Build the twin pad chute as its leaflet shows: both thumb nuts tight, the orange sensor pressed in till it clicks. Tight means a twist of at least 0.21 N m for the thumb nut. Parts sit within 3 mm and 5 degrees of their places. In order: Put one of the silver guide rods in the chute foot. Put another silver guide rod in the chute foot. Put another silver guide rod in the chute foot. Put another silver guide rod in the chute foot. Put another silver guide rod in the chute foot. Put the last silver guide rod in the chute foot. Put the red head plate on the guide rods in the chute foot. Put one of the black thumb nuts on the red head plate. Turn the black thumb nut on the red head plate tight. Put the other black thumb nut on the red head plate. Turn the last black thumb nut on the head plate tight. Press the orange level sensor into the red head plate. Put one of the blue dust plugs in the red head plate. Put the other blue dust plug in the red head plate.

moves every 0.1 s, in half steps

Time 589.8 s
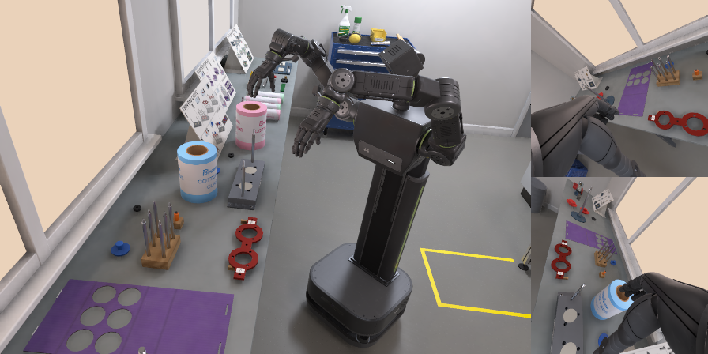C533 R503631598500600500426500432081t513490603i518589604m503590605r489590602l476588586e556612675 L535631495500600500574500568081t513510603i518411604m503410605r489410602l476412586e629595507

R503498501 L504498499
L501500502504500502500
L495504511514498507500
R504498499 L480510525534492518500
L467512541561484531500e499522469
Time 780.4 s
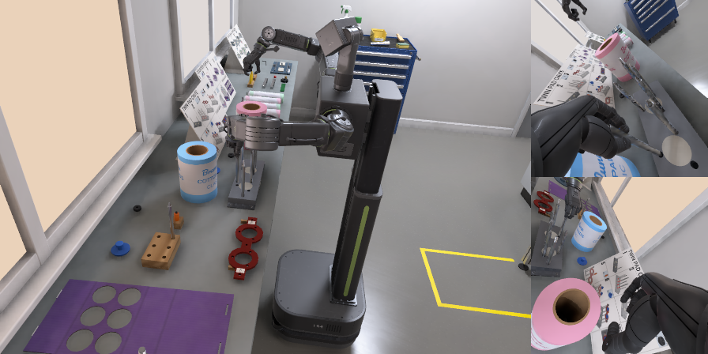C533 R489649701500600500422500438020t514516591i514561591m505536562r491533556l482533550e578621713 L481689579500600500515500401004t512469604i520452605m505453605r492464547l482465543e503620489

L502514496
L503514498
L502514499
L502514499
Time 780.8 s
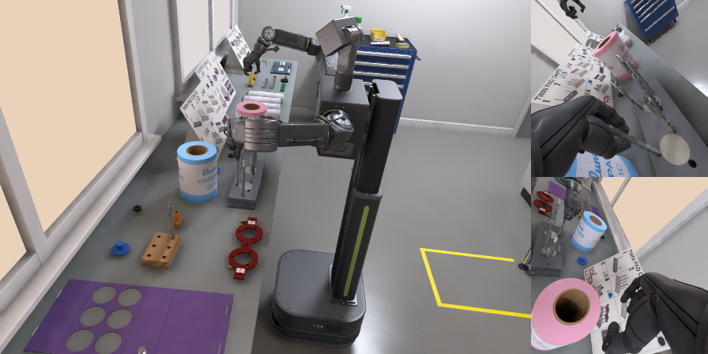C533 R489649701500600500422500438020t514516591i514561591m505536562r491533556l482533550e578621713 L481692579500600500515500401004t512469604i520452605m505453605r492464547l482465543e503621489

L502510499t500490497i499506498m500505498
L503506498
hold
hold
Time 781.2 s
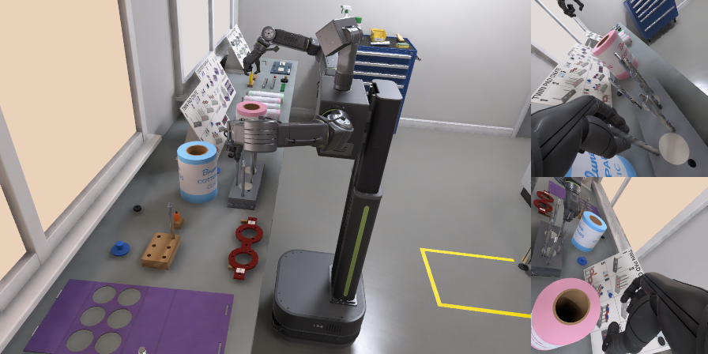C533 R489649701500600500422500438020t514516591i514561591m505536562r491533556l482533550e578621713 L481693579500600500515500401004t512469605i520452605m505453605r492464547l482465543e502622490

hold
L503508498
L503518498
L503524498
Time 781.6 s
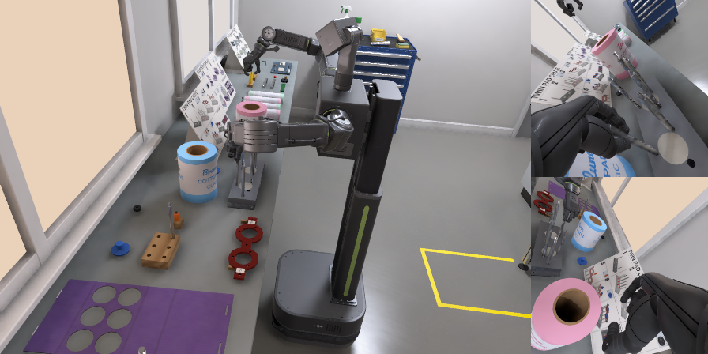C533 R489649701500600500422500438020t514516591i514561591m505536562r491533556l482533550e578621713 L481695579500600500515500401004t512469605i520452605m505453605r492464547l482465543e502622490

L503524498t501492497i499504498m500504498
L503516498t500497499i500501499m500501499
L503508498t500501500i500499500m500499500
Lt500501500i500499500m500499500
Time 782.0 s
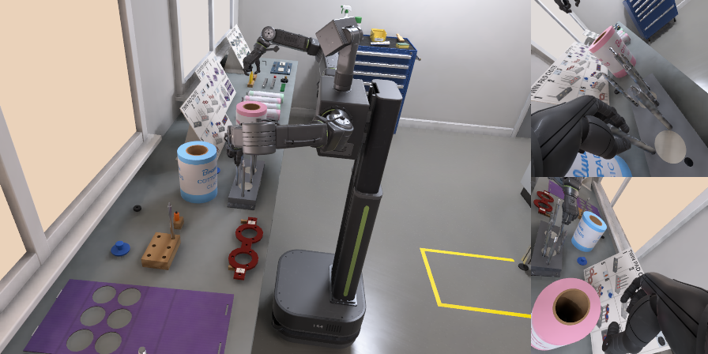C533 R489649701500600500422500438020t514516591i514561591m505536562r491533556l482533550e578621713 L481698579500600500515500401006t512470605i520451605m505452605r492464547l482465543e501624490

Lt500502500i500498500m500498500
Lt500502500i500497500m500497500
Lt500506500i500494500m500494500r500500501l500501501
Lt501507500i500493501m500493500r500501504l500500502
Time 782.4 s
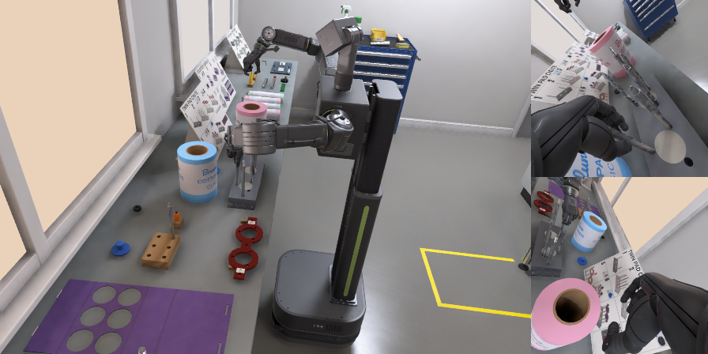C533 R489649701500600500422500438020t514516591i514561591m505536562r491533556l482533550e578621713 L481698579500600500515500401015t512474605i520447605m505447605r492464548l482465543e501624490

Lr500501503l500501503
Lr500501505l501502503
Lr500501504l501502504
Lr500501504l500500503
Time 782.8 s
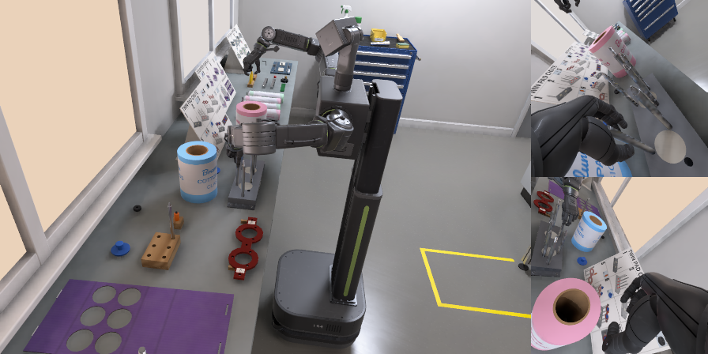C533 R489649701500600500422500438020t514516591i514561591m505536562r491533556l482533550e578621713 L481698579500600500515500401023t513478605i520443606m505443605r492466553l482467548e501624490

Ll500500503
hold
hold
L502488499
L502474499
